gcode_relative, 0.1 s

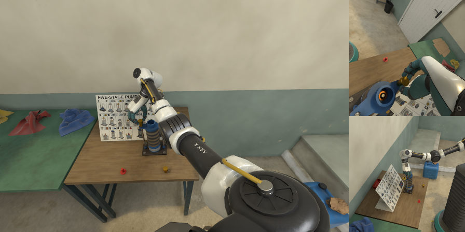R 592 -298 243, 0 0 -100, 15 99 0, 21, tips 15 27 125, 24 64 126, 6 63 125, -10 43 56, -22 42 51. Base. Head -42 41. Camera 56 -61 756, 56 -50 -65, -67 -75 0

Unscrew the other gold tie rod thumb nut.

G91 G1 X0.0 Y0.0 Z0.0 A0.0 B0.0 C-7.0 S28.1
M100 (thumb) -0.2 -2.2 0.2
M100 (index) 0.1 2.5 0.2
M100 (middle) 0.0 2.5 0.2
